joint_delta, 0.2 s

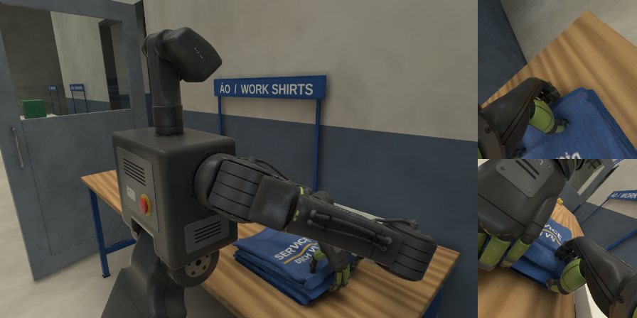R joints 61 41 -81 62 138 -63 -98, 509 -168 59, 1 35 -94, -3 94 35, 51, tips 15 13 124, 21 79 126, 4 79 125, -12 80 122, -28 82 109. L joints 68 -11 -93 69 71 -67 -7, 375 -181 54, -1 34 -94, -4 94 34, 51, tips 15 -14 124, 21 -80 125, 4 -80 125, -12 -80 122, -27 -82 110. Torso joints 474. Base. Camera -263 -591 619, 61 75 -26, 77 -64 -3

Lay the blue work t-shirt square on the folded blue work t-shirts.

R509514504516497494513499t500500500i500500500m500500500r500500500l500500500 L511494511502506489504499t500500499i500499500m500500500r500500500l500500500 B500500500
